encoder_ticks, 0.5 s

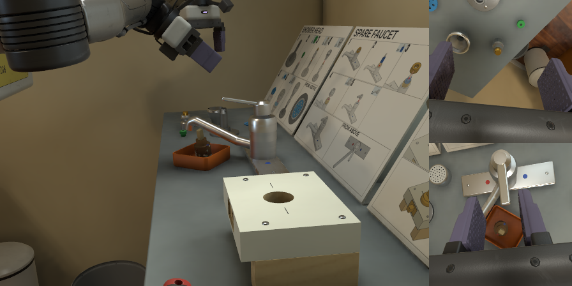R joints 88 50 -81 127 -133 85 76, 536 -193 217, 74 0 -67, 1 -100 1, 38. L joints 95 26 -81 94 -85 97 6, 537 73 227, 3 -6 -100, -89 -45 0, 94. Torso joints 373. Camera 465 -1090 294, 8 96 -26, 99 -9 -4
3048,2614,1122,3490,532,3016,2912,38,3125,2344,1130,3120,1078,3152,2113,94,373

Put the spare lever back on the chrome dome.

done
